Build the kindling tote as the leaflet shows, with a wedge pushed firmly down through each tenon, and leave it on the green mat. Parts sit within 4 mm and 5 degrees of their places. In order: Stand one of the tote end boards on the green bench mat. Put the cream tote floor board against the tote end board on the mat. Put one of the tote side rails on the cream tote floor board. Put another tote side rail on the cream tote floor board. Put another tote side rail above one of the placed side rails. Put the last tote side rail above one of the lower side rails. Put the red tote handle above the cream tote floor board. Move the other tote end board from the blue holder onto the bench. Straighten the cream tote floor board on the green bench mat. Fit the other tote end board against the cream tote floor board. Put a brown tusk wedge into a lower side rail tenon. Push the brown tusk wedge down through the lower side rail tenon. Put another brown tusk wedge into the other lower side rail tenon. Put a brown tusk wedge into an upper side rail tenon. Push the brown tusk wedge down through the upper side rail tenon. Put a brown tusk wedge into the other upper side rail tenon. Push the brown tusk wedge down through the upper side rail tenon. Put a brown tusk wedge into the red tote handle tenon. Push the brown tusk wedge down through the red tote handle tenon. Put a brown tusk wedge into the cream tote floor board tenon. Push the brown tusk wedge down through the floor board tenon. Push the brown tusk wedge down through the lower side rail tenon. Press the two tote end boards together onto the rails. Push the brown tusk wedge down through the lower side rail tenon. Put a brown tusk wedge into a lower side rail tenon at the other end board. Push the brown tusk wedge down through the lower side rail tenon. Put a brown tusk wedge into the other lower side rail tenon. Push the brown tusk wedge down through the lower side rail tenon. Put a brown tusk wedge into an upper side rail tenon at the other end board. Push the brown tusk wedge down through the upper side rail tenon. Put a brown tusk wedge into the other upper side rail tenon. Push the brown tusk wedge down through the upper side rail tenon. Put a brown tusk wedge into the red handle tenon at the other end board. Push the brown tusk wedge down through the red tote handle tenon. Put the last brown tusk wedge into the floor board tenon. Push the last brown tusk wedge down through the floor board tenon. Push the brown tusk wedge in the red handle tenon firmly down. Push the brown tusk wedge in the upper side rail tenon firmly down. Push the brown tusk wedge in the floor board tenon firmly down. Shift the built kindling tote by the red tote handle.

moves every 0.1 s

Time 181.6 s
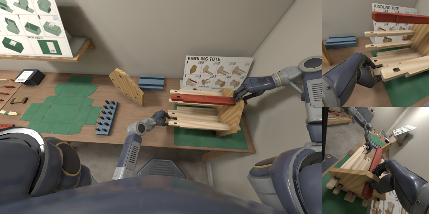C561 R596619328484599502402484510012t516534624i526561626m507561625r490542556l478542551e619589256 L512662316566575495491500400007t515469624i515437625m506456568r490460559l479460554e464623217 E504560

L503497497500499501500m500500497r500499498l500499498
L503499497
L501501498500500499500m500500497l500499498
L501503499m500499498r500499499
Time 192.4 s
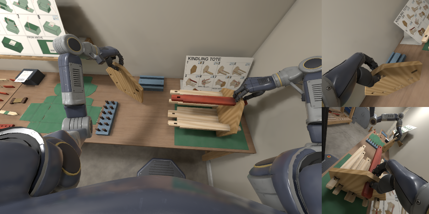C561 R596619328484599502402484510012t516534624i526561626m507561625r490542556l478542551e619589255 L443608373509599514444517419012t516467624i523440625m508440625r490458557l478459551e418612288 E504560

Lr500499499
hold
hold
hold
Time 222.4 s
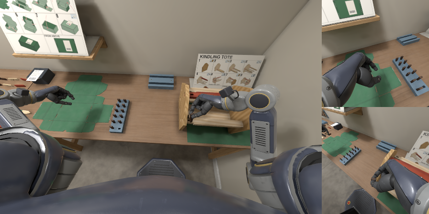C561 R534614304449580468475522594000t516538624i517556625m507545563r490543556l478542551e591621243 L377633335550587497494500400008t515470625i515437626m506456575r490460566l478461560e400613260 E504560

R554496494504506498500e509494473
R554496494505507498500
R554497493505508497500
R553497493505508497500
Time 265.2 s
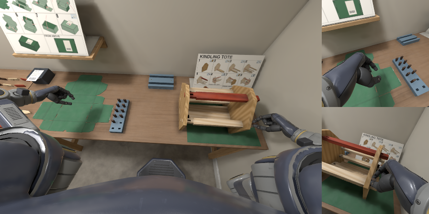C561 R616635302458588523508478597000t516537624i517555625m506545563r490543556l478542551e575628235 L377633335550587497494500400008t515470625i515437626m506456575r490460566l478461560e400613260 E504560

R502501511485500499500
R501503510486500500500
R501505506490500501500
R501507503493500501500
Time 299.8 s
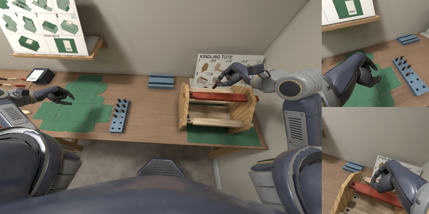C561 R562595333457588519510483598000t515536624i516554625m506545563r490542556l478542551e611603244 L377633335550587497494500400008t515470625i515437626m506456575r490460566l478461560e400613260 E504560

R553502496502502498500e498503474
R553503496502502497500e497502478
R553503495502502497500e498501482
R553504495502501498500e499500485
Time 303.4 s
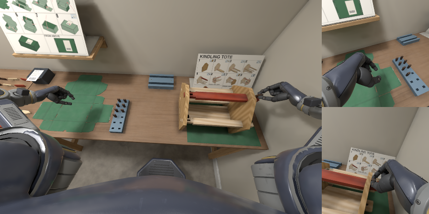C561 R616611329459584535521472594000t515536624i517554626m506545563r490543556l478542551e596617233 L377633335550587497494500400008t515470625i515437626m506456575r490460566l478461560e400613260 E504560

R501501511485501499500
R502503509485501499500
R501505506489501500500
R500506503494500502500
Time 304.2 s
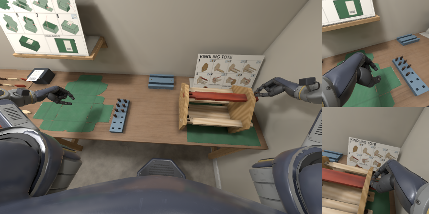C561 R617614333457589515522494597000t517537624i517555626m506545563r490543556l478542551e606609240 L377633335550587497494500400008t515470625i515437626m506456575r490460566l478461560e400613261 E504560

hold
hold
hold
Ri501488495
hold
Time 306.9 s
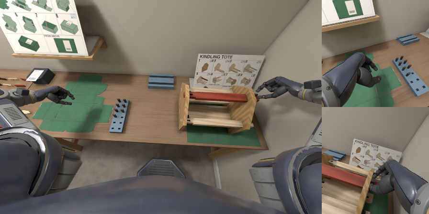C561 R616611331460590515511488599012t515525625i516560625m506545563r490543556l478542551e606609238 L377633335550587497494500400008t515470625i515437626m506456575r490460566l478461560e400613260 E504560

R500492488503494497500t501505500m500500502r500500503
R500501490502497499500m500499507r500498506l501498505
R500508495t500504499i500501500m500499504r500499504l500499503
R500510498m500499507r500497504l501498506
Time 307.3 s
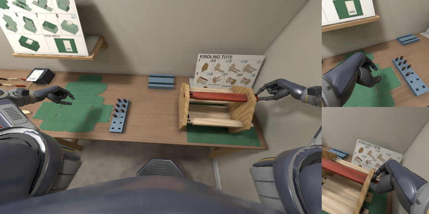C561 R616612328461591516507486599007t516531624i515562625m506544568r490541561l478540555e605610237 L377633335550587497494500400008t515470625i515437626m506456575r490460566l478461560e400613260 E504560

R501510499t499501500m500500505r500498503
R501509499m500500505r500499503l501499504
R500507499r500500502
R500504499r500500502
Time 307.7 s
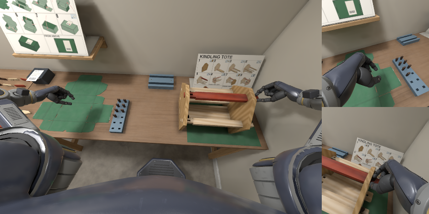C561 R617616328461591516507486599006t515532624i516562625m507543573r490540565l479539559e603612237 L377633335550587497494500400008t515470625i515437626m506456575r490460566l478461560e400613260 E504560

Rr500501501
hold
hold
hold
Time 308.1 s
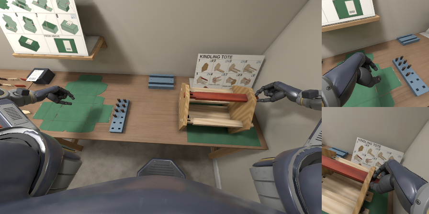C561 R617616328461591516507486599006t515532624i516562625m507543574r490540565l479539559e603612236 L377633335550587497494500400008t515470625i515437626m506456575r490460566l478461560e400613260 E504560

hold
hold
R500497499t500499500i500501500m500500501
R498495499
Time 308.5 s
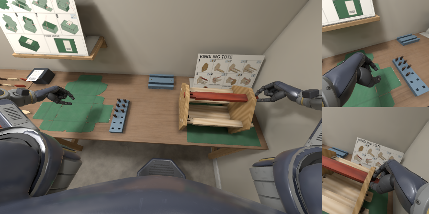C561 R617616328461591516507486599007t515531624i516563625m507543574r490541565l479539559e603611237 L377633335550587497494500400008t515470625i515437626m506456575r490460566l478461560e400613260 E504560

R493491500r500500501e504496499
R487488500
R477488501499500501500
R465490502t504500500
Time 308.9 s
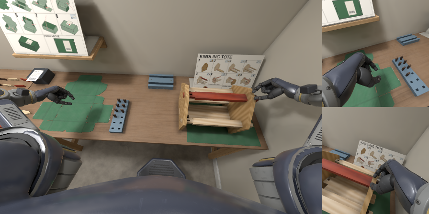C561 R608611329460590515507487599008t515530624i516563625m507543574r490540566l479539559e604611237 L377633335550587497494500400008t515470625i515437626m506456575r490460566l478461560e399613260 E504560

R458491502499500501500t501500500
R453493502499500502500e493507503
R451494503499499502500
R450495503499499502500
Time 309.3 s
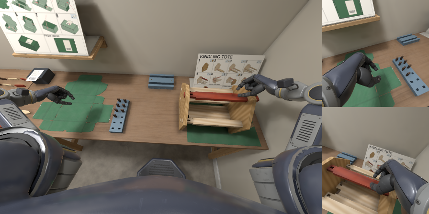C561 R588608331458590513507489599008t515530624i516563625m507543574r490540566l479539559e601614238 L377633335550587497494500400008t515470625i515437626m506456575r490460566l478461560e400613260 E504560

R449496502
R449496502499500502500
R449496502e496502513
R449497502499499501500e498500515
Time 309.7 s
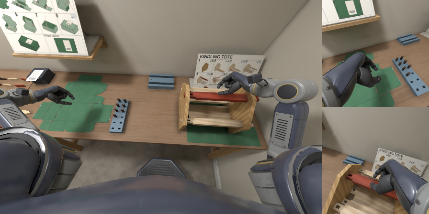C561 R567606332456589512507490599008t515530624i516563625m507543574r490540566l479539559e597617243 L377633335550587497494500400008t515470625i515437626m506456575r490460566l478461560e400613260 E504560

R449498501499499501500e497500519
R449499501499500502500e496500522
R449499501499500502500e495499525
R449500500499500501500e493498528
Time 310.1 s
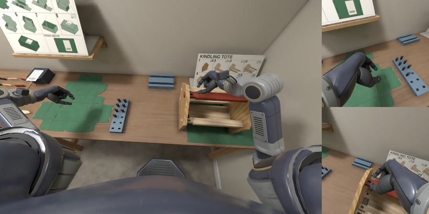C561 R541606333455589510507493600008t515530624i516563625m507543574r490540566l479539559e596617253 L377633335550587497494500400008t515470625i515437626m506456575r490460566l478461560e400613260 E504560

R449503500499500501500e490499528
R450506500499500501500e487499528
R451510500e484501525
R452514499500500501500e481503521
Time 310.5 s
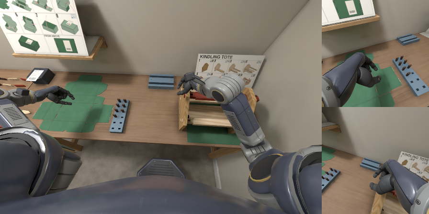C561 R521609334454588508507494600008t515530624i516563625m507543574r490540566l479539559e590616265 L377633335550587497494500400008t515470625i515437626m506456575r490460566l478461560e400613260 E504560

R453517499500499502500e479505516
R454520499500499502500e478506512
R455523498500500502500e478506509
R456525498500500503500e478506507
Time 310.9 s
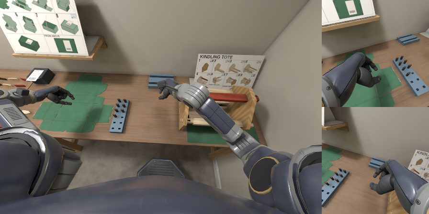C561 R497619333452587507506495600008t515530624i516563625m507543574r490540566l479539559e581618271 L377633335550587497494500400008t515470625i515437626m506456575r490460566l478461560e400613260 E504560

R457527498500500503500e479506506
R458527498500500503500e478505506
R458527498500500503500e478503506
R459528499500500503500e478501508
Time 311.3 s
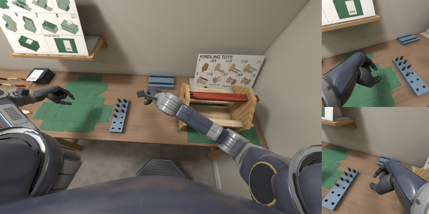C561 R477632333448585506506496600008t515530624i516563625m507543574r490540566l479539559e571620275 L377633335550587497494500400008t515470625i515437626m506456575r490460566l478461560e400613260 E504560

R459529498499500503500e478500509
R459528498499500503500e476499510
R459528498500500503500e475498511
R459528498500501503500e473496511
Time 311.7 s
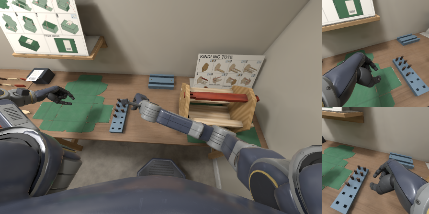C561 R458645332445583505505498600008t515530624i516563625m507543574r490540566l479539559e561620279 L377633335550587497494500400008t515470625i515437626m506456575r490460566l478461560e400613260 E504560

R460528499499501503500e471495511
R460528499499500503500e469493510
R461527498499500503500e467492509
R464525498499501503500e467491507
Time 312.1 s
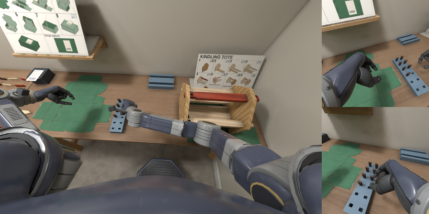C561 R439658331442581503505500600008t515530624i516563625m507543574r490540566l479539559e547617284 L377633335550587497494500400008t515470625i515437626m506456575r490460566l478461560e401613260 E504560

R474518499500501503500e474493504
R484510500
R494504501
hold
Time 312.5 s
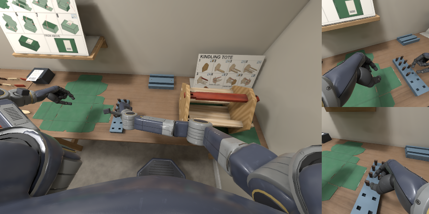C561 R433662331440580504506500600008t515530624i516563625m507543574r490540566l479539559e539615285 L378633335550587497494500400008t515470625i515437626m506456575r490460566l478461560e401613260 E504560

hold
hold
hold
hold
R499501499
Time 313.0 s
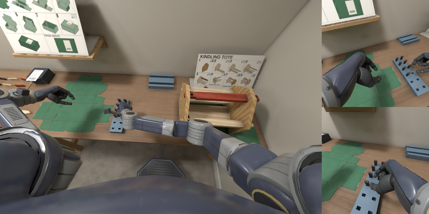C561 R433662331440580504506500600008t515530624i516563625m507543574r490540566l479539559e539615285 L378633335550587497494500400008t515470625i515437626m506456575r490460566l478461560e401613260 E504560

R497504499
R493508499
R490511500
R489512500
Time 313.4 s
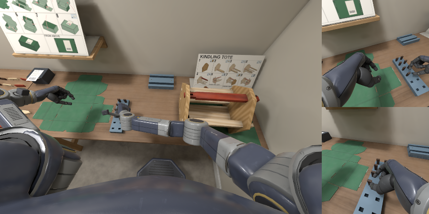C561 R429667332440580504506500600008t515530624i516563625m507543574r490540566l479539559e534614285 L378633335550587497494500400008t515470625i515437626m506456575r490460566l478461560e401613260 E504560

R490512499500500501500
R493508499
R496505499
hold
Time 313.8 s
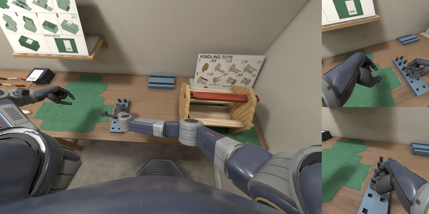C561 R426670332440580504506500600008t515530624i516563625m507543574r490540566l479539559e530612284 L378633335550587497494500400008t515470625i515437626m506456575r490460566l478461560e401613260 E504560

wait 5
R502499499
hold
hold
hold
Rt500505500i500496500
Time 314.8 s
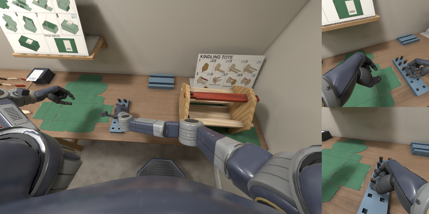C561 R426670332440580504506500600008t515530624i516563625m507543574r490540566l479539559e530613284 L378633335550587497494500400008t515470625i515437626m506456575r490460566l478461560e401613260 E504560

hold
Rt500505500i500496500
Rt500505500i501496500
Rt500504500i501496500
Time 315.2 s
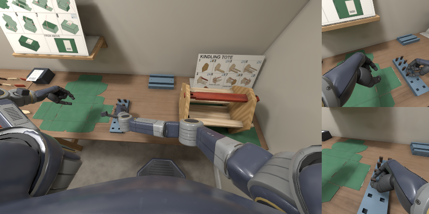C561 R426670332440580504506500600000t515536625i516559625m507543574r490540566l479539559e530613284 L378633335550587497494500400008t515470625i515437626m506456575r490460566l478461560e401613260 E504560

Rt499505500i500496500
Rt500502499i500498499
Rt501506497i501494497m500500498r500500498l500500499
Rt501510496i502490496m500500497r500500497l500500497
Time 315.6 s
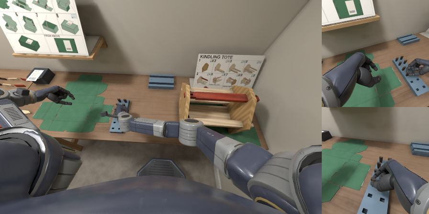C561 R426670332440580504506500600000t515537625i516558626m507543574r490540566l479539559e530613284 L378633335550587497494500400008t515470625i515437626m506456575r490460566l478461560e401613260 E504560

Rt501511496i502490496m500500497l501500497
R501498498500499500500m500500497r500500497
R501497498m500500497r500500497l501501497
R501493499500500500500i501491497m500500497
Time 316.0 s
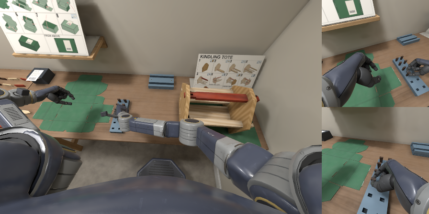C561 R426670332440580503505500600000t515538624i517556625m507544570r490540562l479539556e530613284 L378633335550587497494500400008t515470625i515437626m506456575r490460566l478461560e401613260 E504560

R501487499m500500497r500500497l500500498
R501480499m500500497r500500497l500500498
R501474499
R501475499m500500497r500501497l500501498e503495508
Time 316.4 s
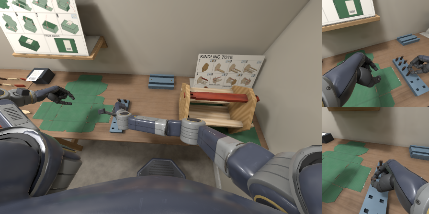C561 R426662332440580503505500600000t515538624i516557625m507544567r490540559l479540553e532612285 L378633335550587497494500400008t515470625i515437626m506456575r490460566l478461560e401613260 E504560

R501482499
R501489499
R501495499m500501498r499501499l500501499
hold
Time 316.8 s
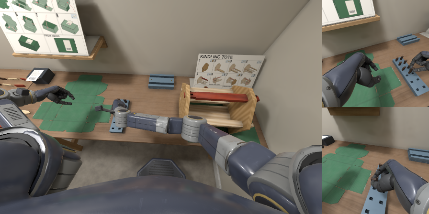C561 R426657332440580503505500600000t515538624i516557625m507544564r490541557l478541551e533611287 L378633335550587497494500400008t515470625i515437626m506456575r490460566l478461560e401613260 E504560

hold
R507495498r500502499
R515490497
R527482497
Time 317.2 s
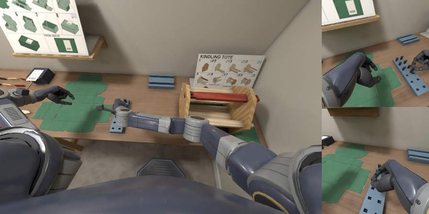C561 R429655331440580503505500600000t515538624i516557625m507545563r490543556l478541551e536612287 L378633335550587497494500400008t515470625i515437626m506456575r490460566l478461560e401613260 E504560

R537476497
R543473498e537510494
R545471498e536508493
R545471499501501500500e534508489
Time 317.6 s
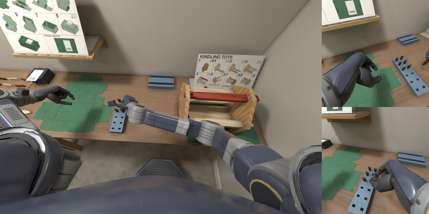C561 R446643331440580504505500600000t515538624i516557625m507545563r490543556l478541551e552617284 L378633335550587497494500400008t515470625i515437626m506456575r490460566l478461560e400613260 E504560

R545472500e531508487
R545472501501500500500e529507486
R546472501e527505486
R547472501e525503486
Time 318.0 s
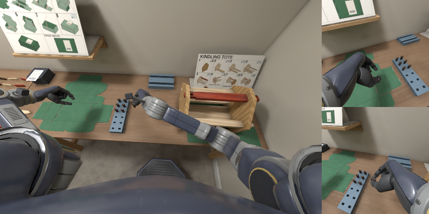C561 R466630332439579505506498600000t515538624i516557625m507545563r490543556l478541551e565621277 L377633335550587497494500400008t515470625i515437626m506456575r490460566l478461560e400613260 E504560

R546473500500500500500e524502487
R546473500e522500488
R546473500e521499489
R546473500500501499500e521497491
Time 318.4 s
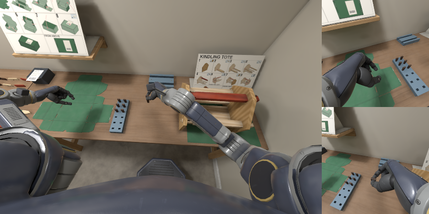C561 R486618332439579506507498600000t515539624i516557625m507545563r490543556l478541551e575622270 L377633335550587497494500400008t515470625i515437626m506456575r490460566l478461560e400613260 E504560

R547473499e521495494
R547473499e522494495
R548474499t502510497e522492496
R548475499499501500500e522491495
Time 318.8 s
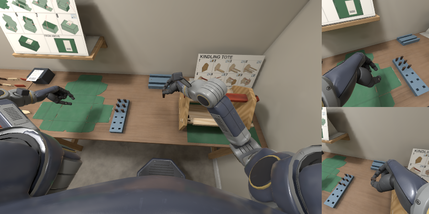C561 R507607332440579507508497600000t515539624i516557625m507545563r490543556l478541551e584619267 L377633335550587497494500400008t515470625i515437626m506456575r490460566l478461560e400613260 E504560

R548476498e522490495
R549478497500501499500e522490493
R550481497500502499500
R551484496499503499500
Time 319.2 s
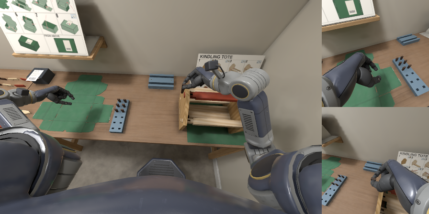C561 R525598331440580508510498599000t515539624i516557625m507545563r490543556l478541551e593616263 L377633335550587497494500400008t515470625i515437626m506456575r490460566l478461560e400613260 E504560

R551487495499503499500
R552490494499503498500
R552492493499503498500e514495482
R552494493499504499500e513494481
